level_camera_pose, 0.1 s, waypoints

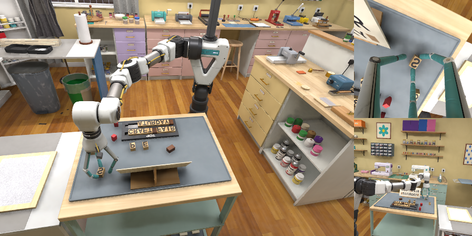R -268 693 482, 0 100 -5, -100 0 -1, 44, tips 0 -28 199, 24 14 199, -26 14 200. Base. Camera 721, 4 63 78, 100 -6 0
R433673370500600495400500499044t500500500i500500500m500500500 B500500500

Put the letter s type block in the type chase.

R433673370500600495400500499034t500506500i496498500m505498500 B501500500
